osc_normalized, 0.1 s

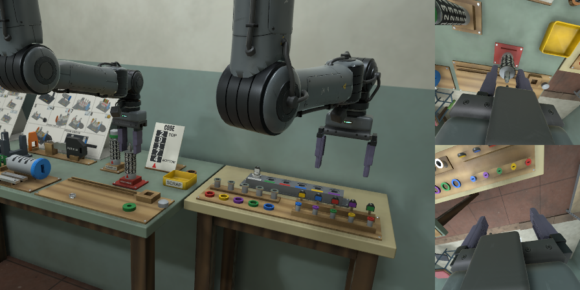R 394 -345 993, 0 0 -100, 0 -100 0, 94. L 419 285 921, 0 0 -100, 5 -100 0, 42. Base. Camera -416 -399 1244, 87 40 -27, 43 -90 5

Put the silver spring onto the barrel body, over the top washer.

[0.000, 0.000, 0.000, 0.000, 0.000, 0.000, -1.00, -0.032, 0.009, 0.038, 0.000, 0.000, 0.000, 0.10, 0.000, 0.000, 0.000]
